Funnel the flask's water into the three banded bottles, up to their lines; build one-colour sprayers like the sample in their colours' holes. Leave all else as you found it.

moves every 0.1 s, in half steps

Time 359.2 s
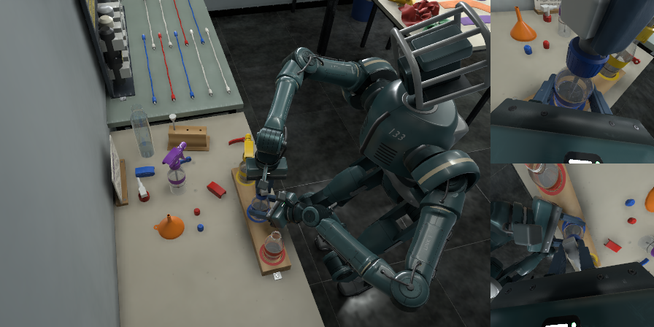C551 R530730406501600499400501492022e552668478 L524755409425549545551499586058e614721329

hold
hold
hold
hold
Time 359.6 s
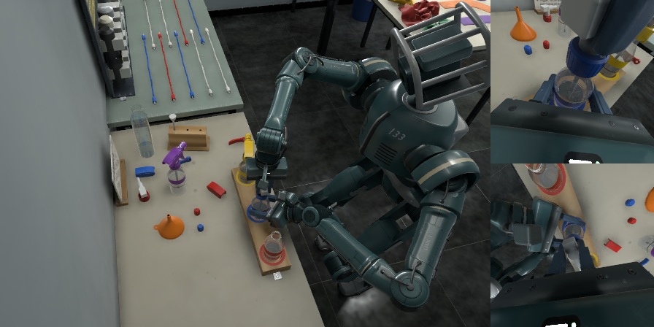C551 R530730406501600499400501492022e552668478 L524755409425549545551499586058e614721329

hold
hold
hold
hold
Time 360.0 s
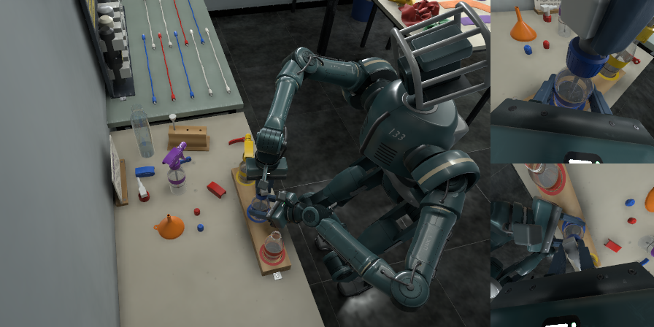C551 R530730406501600499400501492022e552668478 L524755409425549545551499586058e614721329

hold
hold
hold
hold
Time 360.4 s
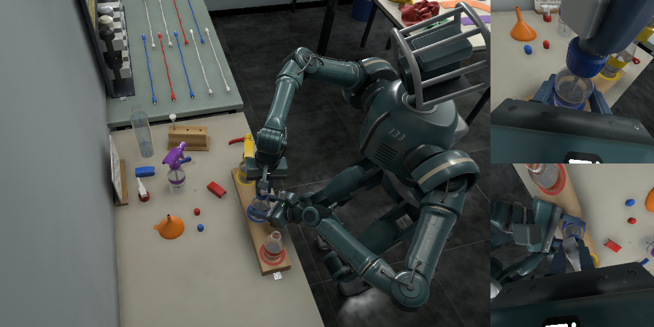C551 R530730406501600499400501492022e552668478 L524755409425549545551499586058e614721329

hold
hold
hold
hold
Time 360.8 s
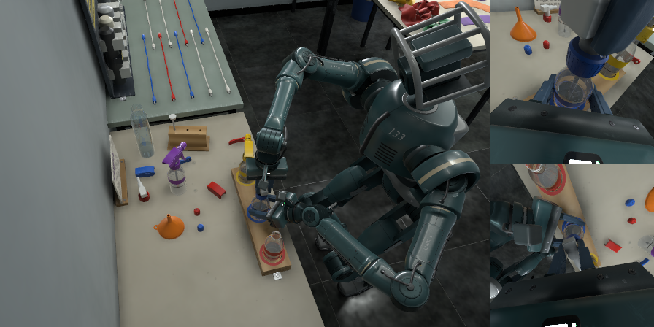C551 R530730406501600499400501492022e552668478 L524755409425549545551499586058e614721329

hold
hold
hold
hold
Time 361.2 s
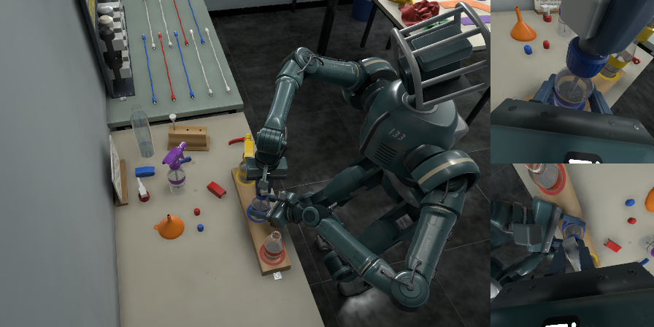C551 R530730406501600499400501492022e552668478 L524755409425549545551499586058e614721329

hold
hold
hold
hold
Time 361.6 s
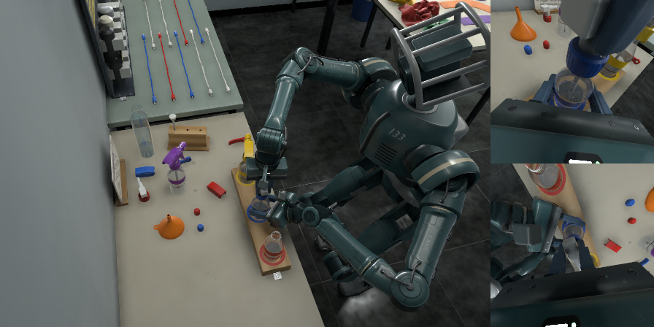C551 R530730406501600499400501492022e552668478 L524755409425549545551499586058e614721329

hold
hold
hold
hold
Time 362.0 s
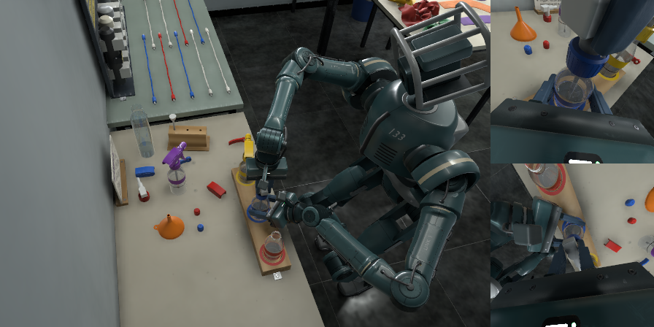C551 R530730406501600499400501492022e552668478 L524755409425549545551499586058e614721329

hold
hold
R496502498498488501500
R498502497498472501500
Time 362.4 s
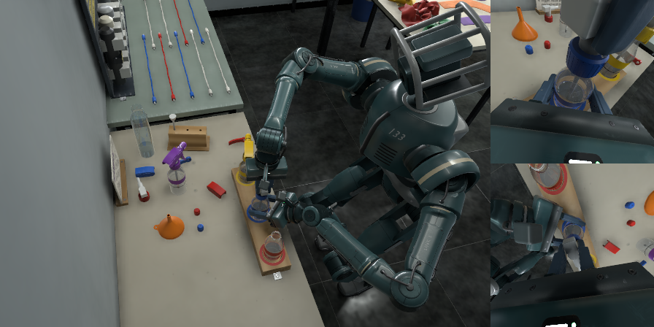C551 R529730406501600499401501488021e552668478 L524755409425549544550499586058e614721329

R499502498500476500500
R499502498500490500500
hold
hold
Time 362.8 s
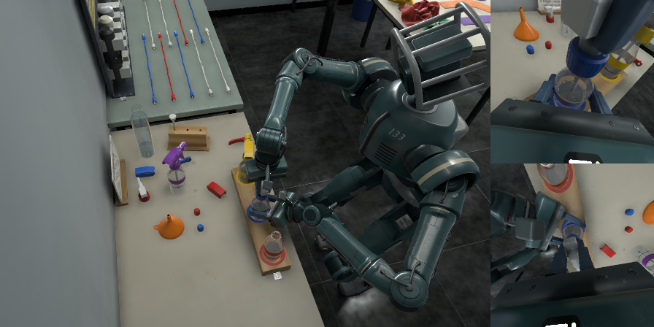C551 R529730406501600499403501478020e552669478 L524755409424549543549499587058e614722329

hold
hold
hold
hold
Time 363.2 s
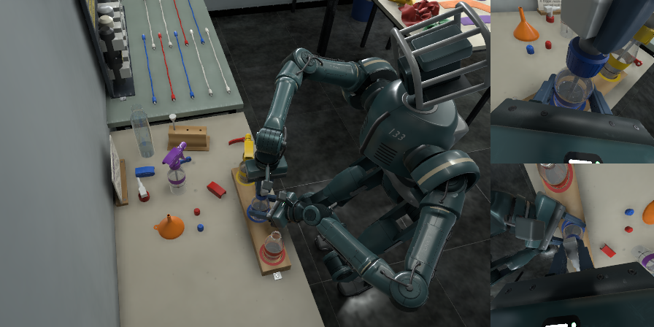C551 R529730406501600499403501478020e552669478 L524755409424549543549499587058e614722329

hold
hold
hold
hold
